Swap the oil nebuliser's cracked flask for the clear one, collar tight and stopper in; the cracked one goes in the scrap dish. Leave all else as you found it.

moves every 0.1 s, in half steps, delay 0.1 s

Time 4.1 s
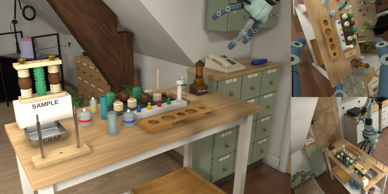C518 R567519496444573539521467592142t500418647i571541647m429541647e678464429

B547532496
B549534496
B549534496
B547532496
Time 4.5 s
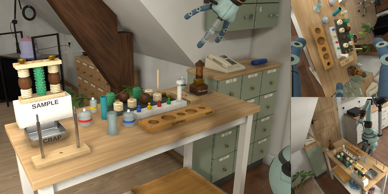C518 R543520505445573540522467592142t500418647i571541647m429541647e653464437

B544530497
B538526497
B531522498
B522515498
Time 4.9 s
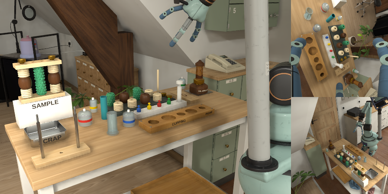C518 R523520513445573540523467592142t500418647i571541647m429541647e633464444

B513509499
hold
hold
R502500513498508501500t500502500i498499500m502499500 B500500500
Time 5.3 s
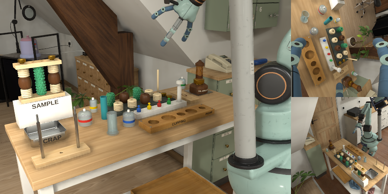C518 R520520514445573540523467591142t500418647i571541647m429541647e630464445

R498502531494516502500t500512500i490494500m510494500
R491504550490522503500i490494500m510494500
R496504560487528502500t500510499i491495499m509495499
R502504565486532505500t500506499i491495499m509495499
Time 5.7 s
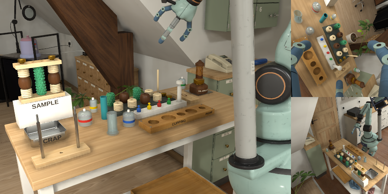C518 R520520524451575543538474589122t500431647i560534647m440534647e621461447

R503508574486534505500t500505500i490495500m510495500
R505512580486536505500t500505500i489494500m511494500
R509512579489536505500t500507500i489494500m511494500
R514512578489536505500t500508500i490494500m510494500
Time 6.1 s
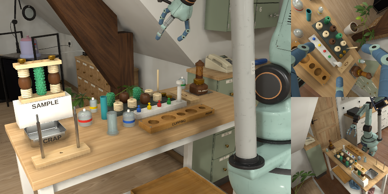C518 R521522541460579547561485578098t500438646i547527647m453527647e608458452

R518514578489536505500t500509500i490494500m510494500
R521518581490538507500t500509500i491494500m509494500
R525520580490538507500t500509500i496497500m504497500
R531520581490536507500t500508500i496498500m504498500
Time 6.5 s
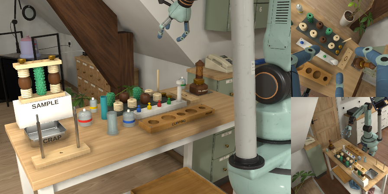C518 R526526558469581549580495559074t500450646i537521647m463521647e597457460

R535520581490536507500t500501500i498499500m502499500
R538522578491536509500t500508499i487492497m513492497
R543524578493536507500t500505500i499499500m501499500
R547526577493538507500t500505500
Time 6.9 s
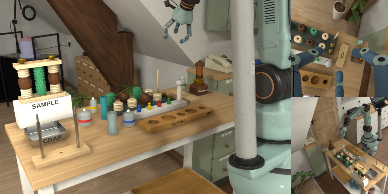C518 R534531576478584550593504536058t500457646i530517645m470517645e589459470

R552528576493538507500t500503500m495503501
R556528573493536507500t500502500
R560528570494536509500i501501500m499501500
R567530570494536509500
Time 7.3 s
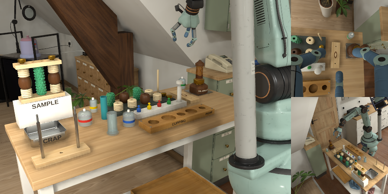C518 R546538592486586550599511508063t500460646i534519647m466519646e585462482

R567532567496536508500
R564530560496534508500
R560526550497530507500
R554522542498524504500
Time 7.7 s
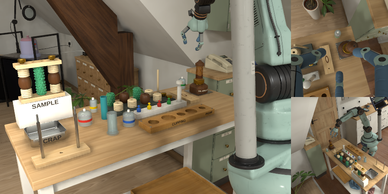C518 R562545607494587549596518480064t500460646i535520647m466520646e584466494

R548520533498520504500
R537516525498516504500
R527512518500512503500
R514506510501508502500
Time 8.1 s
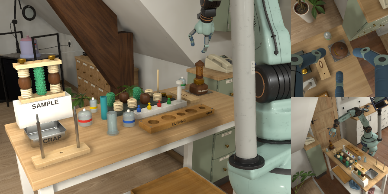C518 R569548612496588548593520470064t500460646i535520647m466520646e585468499

R504502502
hold
hold
R500504503494504502500
R500508507488510501500
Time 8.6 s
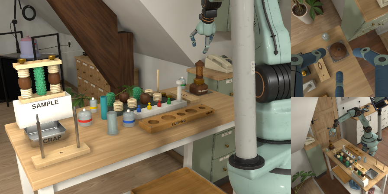C518 R570548612497588548593520468064t500460646i535520647m466520646e585469500

R499514513484518502500
R498518514479522505500
R499520516476524505500
R500522517475526506500
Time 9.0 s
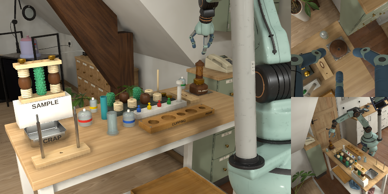C518 R570551614500594535587517453064t500460646i534520647m466520646e584475510

R500524517475526506500
R500522517475526506500
R497522517475526506500
R499524516476526505500
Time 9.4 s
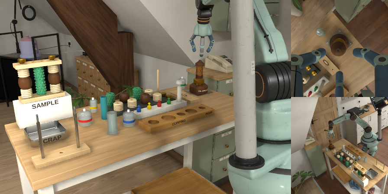C518 R570556617502599516575510435064t500460646i534520647m466520646e583486524

R500530514478522503500
R501538512481518504500
R500546507490512503500
R500548503
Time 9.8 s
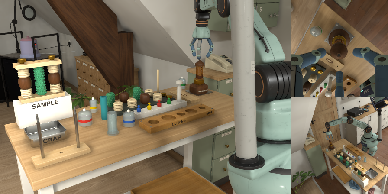C518 R569564620500600501564500423064t500460646i534520647m466520646e583498533

R500540500
R500530500500500500500
R500516500
R500506500
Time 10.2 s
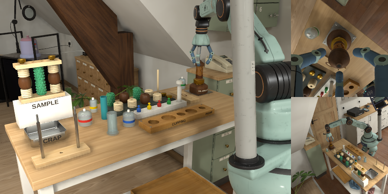C518 R569572620500600500563500422064t500460646i534520647m466520646e582499534

hold
R500500500
Rt500505500i495497500m505497500
Rt500511500i490494500m510494500
Rt500511500i490494500m510494500
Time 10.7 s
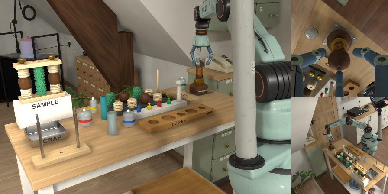C518 R569572620500600500563500422058t500463646i532518647m468518646e582499534

Rt500511500i490494500m510494500
Rt500502499i496498498m504498498
Rt500514494i481489491m519489491
Rt500526487i468482479m532481479
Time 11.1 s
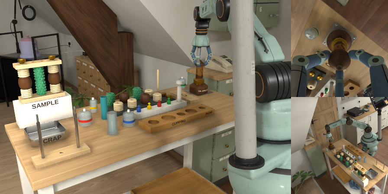C518 R569572620500600500563500422043t500470647i525514647m475515647e582499534

Rt500531484i463479474m537479474
R500498500
R500488500t500529485i464479475
R500478500
R500468500
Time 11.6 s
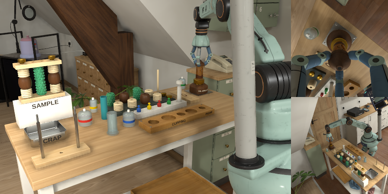C518 R569571620500600500563500422040t500472645i524514646m476514646e582499534

R502464496
R507466478500502500500
R513468459500506500500
R522484431498508501500
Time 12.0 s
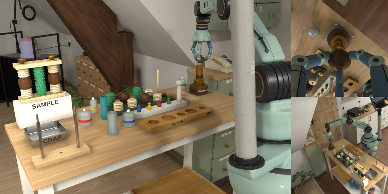C518 R570564617500600500562500422040t500472645i524514646m476514646e583492529

R527508410498508501500
R529534409500510500500
R528556414499510498500
R524576429499508498500
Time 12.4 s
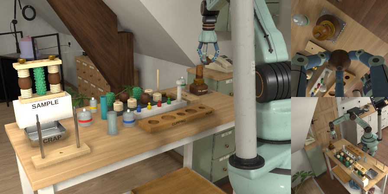C518 R576567599500600501556501417040t500472645i524514646m476514646e585478515

R517588444500508500500
R511596460498508501500
R507594475497508500500
R505586487499506498500
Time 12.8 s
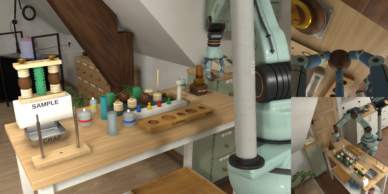C518 R580587588500600500551500414040t500472645i524514646m476514646e586478515

R503574493500504500500
R500562497500504500500
R500550500
R500536500
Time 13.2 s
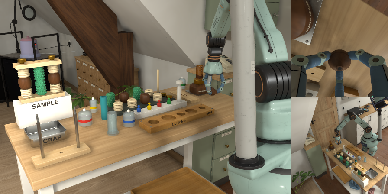C518 R580602586500600499548499412040t500472645i524514646m476514646e585483521

R499524498
R500512500
hold
hold
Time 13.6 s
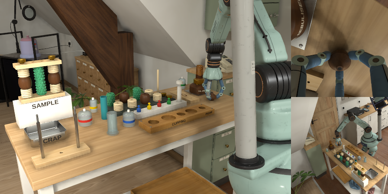C518 R580606586500600500548500412040t500472645i524514646m476514645e585485523

R500502500t500515494i480488490m520488490
R500500500t500499500i499500500m501500500
R500498500t500498500i502501500m498501500
R500494500t500497500i503502500m497502500
R500482500t500490500i509505500m491505500
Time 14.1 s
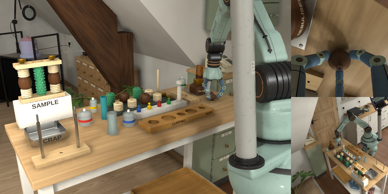C518 R580605586500600500548500412047t500468645i527516646m473516646e585484522

R500466500t500488500i510506500m490506500
R500448500501502502500t500492501
R501432502i504502500
R499416506500504500500m499501501
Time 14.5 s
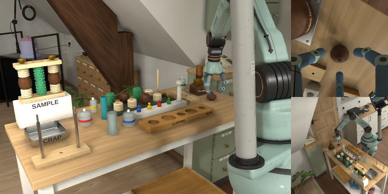C518 R580595587499600500547501412068t500458646i536521646m464521646e585480517

R495406513499506498500
R491404526499506498500
R488410538500506500500
R482420557500506500500
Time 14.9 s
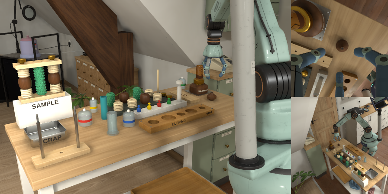C518 R578574592500600501543501410068t500458646i536521646m464521647e586476513

R478436572
R474458585498504501500
R471478591500504500500
R472510588500504500500
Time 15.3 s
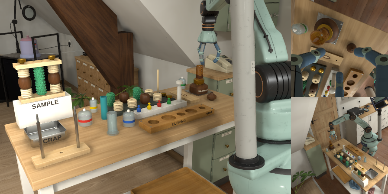C518 R573564609500600500540500409068t500458646i536521646m464521647e584486524

R474538577500504500500
R482568547500504500500
R494586516
R500584503
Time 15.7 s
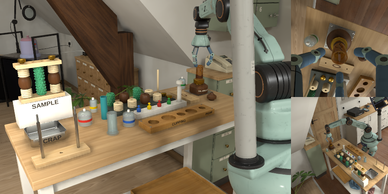C518 R569577620500600499538499408068t500458646i536521646m464521647e582501535

R500574500
R500562500
R500552500
R500538500
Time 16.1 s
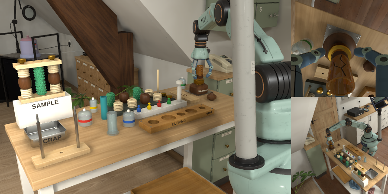C518 R569591620500600499538499408068t500458646i536521646m464521647e582504537

R500528500
R500514500
hold
hold
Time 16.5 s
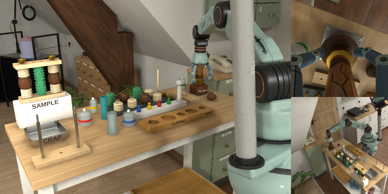C518 R569594620500600500538500408068t500458646i536521646m464521647e581505538

Rt500506500i495497500m505496499
Rt500512500i490494500m511493499
Rt500512500i490494500m511494500
Rt500502499i497498499m503498499
Rt500513495i483490493m518490493
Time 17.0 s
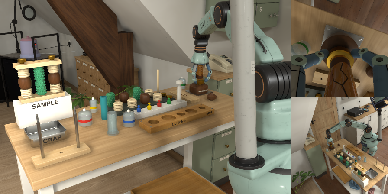C518 R569594620500600500538500408054t500466647i531518647m470517647e581505538

Rt500526488i468482483m532482482
R500500500501494502500t500532485i462478477m538478476
R499498498501458502500
R500498497500418500500
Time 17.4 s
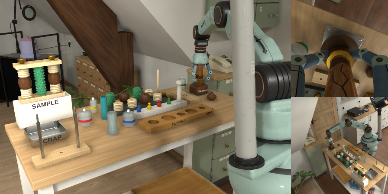C518 R569595620499600500549500413050t500468646i528518645m470515646e582505538

R499498498500398500500i465477478m539482477
R499498498500394500500
R499498498500396500500
R499498498500394500500
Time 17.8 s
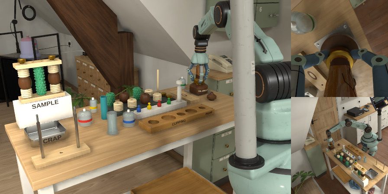C518 R569594620500600500596500472050t500468646i529517645m471516646e581505538

R499498498500396500500
R500498500500396500500
R500498500500396500500
R500498500500396500500
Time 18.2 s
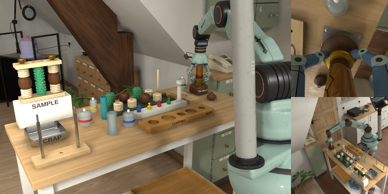C518 R569594620500600500588500548050t500468646i529517645m470516646e581505538

R500498500500398500500
R500498500500398500500
R500498500500396500500
R500498500499396498500
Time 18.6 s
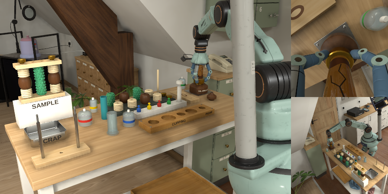C518 R569594620500600500529500596050t500468646i529517645m470516646e582505538

R500498500499396498500
R500498500498396501500
R500498500498398501500
R500498500500396500500
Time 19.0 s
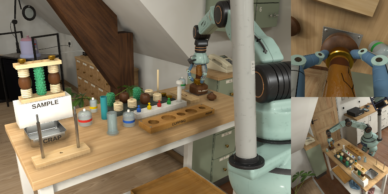C518 R569594620499600500454500589050t500468646i529517645m470516646e582505538

R498498501500394500500
R498498501500396500500
R498498501500398500500
R498498501500396500500
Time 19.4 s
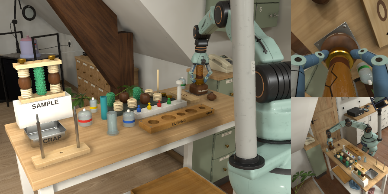C518 R569594620499600500405499530050t500467646i529516645m471516646e582505538

R497498500500398500500m539482477
R497498500500396500500
R497498500500396500500
R499498498500396500500
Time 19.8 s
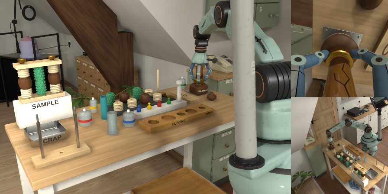C518 R569594620499600500410499456050t500467646i529516645m471516646e582505538

R499498498500394500500
R499498498500396500500
R499498498500396500500
R499498498500402500500
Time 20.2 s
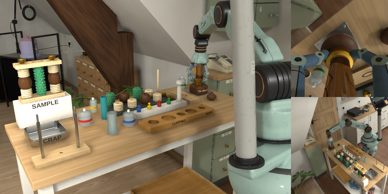C518 R569594620500600500467500405050t500468646i529516645m471516646e582505538

R499498498500438500500
R499498498500476500500
hold
hold
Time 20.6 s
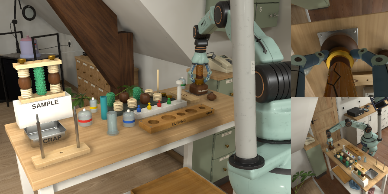C518 R569594620500600500496500400050t500468646i529516645m471516646e582505538

R499498498500506500500t500523490i471483485m531485484
R499498498500512500500t500508498i489494497m511494497
R499498498500516500500t500499500i500501500m499500500
R500498500500524500500t500497500i502502500m497501500
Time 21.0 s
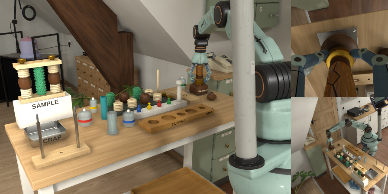C518 R569594620500600500488500401053t500466646i531517646m470517646e582505538

R500500500500556500500t500497500i502502500m497502500
R500500500500592500500m498501500
R500500500502606499500
R502500499502610499500t500499500m499501500
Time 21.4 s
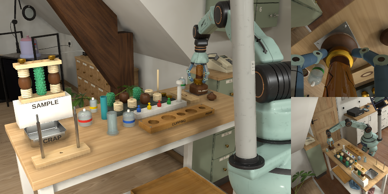C518 R569594620500600500435500424059t500463646i533518646m468518646e582505538

R500500500500608500500i501501500m499501500
R500500500500610500500t500498500m499501500
R500502500500610500500
R500500500500612500500m499501501
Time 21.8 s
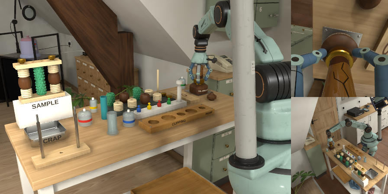C518 R569594620500600500400500496061t500461646i534519646m467519646e581505538

R500500500500610500500t500499501
R500500500500608500500
R500500500500610500500
R500500500500608500500
